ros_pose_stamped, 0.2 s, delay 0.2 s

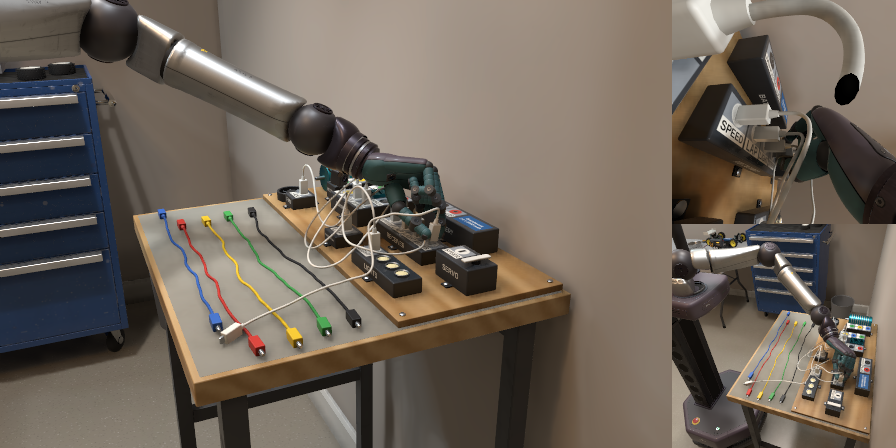R 716 -114 868, 0 -72 -69, 96 -20 21, 0, tips 6 38 123, 16 58 125, 7 45 63, -10 43 56, -22 42 51. Base. Camera 265 -842 1190, 36 87 -34, 92 -39 -2
pose: {position: {x: 0.7157, y: -0.1142, z: 0.8680}, orientation: {x: 0.737, y: 0.550, z: -0.233, w: 0.314}}
gripper: {position: 0.0000}
thumb: {thumb_x: 0.0060, thumb_y: 0.0377, thumb_z: 0.1228}
index: {index_x: 0.0160, index_y: 0.0578, index_z: 0.1253}
middle: {middle_x: 0.0067, middle_y: 0.0451, middle_z: 0.0629}
ring: {ring_x: -0.0101, ring_y: 0.0432, ring_z: 0.0556}
little: {little_x: -0.0219, little_y: 0.0417, little_z: 0.0506}
base: {forward: 0.0000, left: 0.0000, turn_left: 0.000}

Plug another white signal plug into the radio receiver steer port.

pose: {position: {x: 0.7169, y: -0.1149, z: 0.8683}, orientation: {x: 0.743, y: 0.542, z: -0.237, w: 0.312}}
thumb: {thumb_x: 0.0173, thumb_y: 0.0593, thumb_z: 0.1147}
index: {index_x: 0.0203, index_y: 0.0343, index_z: 0.1150}
middle: {middle_x: 0.0068, middle_y: 0.0452, middle_z: 0.0631}
ring: {ring_x: -0.0102, ring_y: 0.0435, ring_z: 0.0555}
little: {little_x: -0.0215, little_y: 0.0417, little_z: 0.0506}
